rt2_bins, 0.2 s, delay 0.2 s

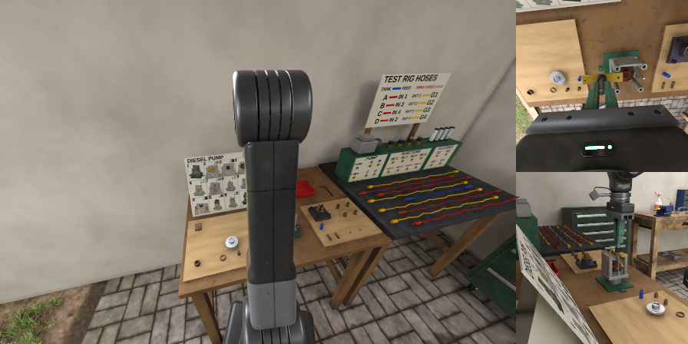R 484 36 200, 0 -1 -100, 37 -93 1, 10. Base. Camera -80 11 700, 83 11 -55, 13 -99 0

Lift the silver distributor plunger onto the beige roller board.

0 125 163 123 128 128 128 255 128 128 128
